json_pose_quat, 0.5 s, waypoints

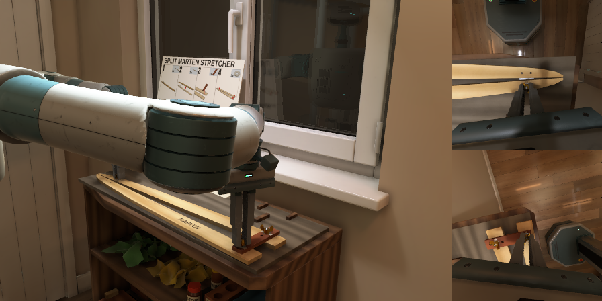R 463 -486 52, 0 0 -100, -93 36 0, 12. L 517 112 41, 0 0 -100, -12 99 0, 12. Base. Camera -118 -1000 453, 69 68 -25, 70 -71 1
{"right": {"position": [0.463, -0.486, 0.052], "rotation": [0.000, -0.568, 0.823, 0.000], "gripper": 0.012}, "left": {"position": [0.517, 0.112, 0.041], "rotation": [0.001, -0.059, 0.998, 0.000], "gripper": 0.012}, "base": [0.000, 0.000, 0.000]}

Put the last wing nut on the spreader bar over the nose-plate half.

{"right": {"position": [0.462, -0.486, 0.052], "rotation": [0.000, -0.411, 0.912, 0.001], "gripper": 0.044}, "left": {"rotation": [0.000, -0.060, 0.998, 0.001], "gripper": 0.000}}
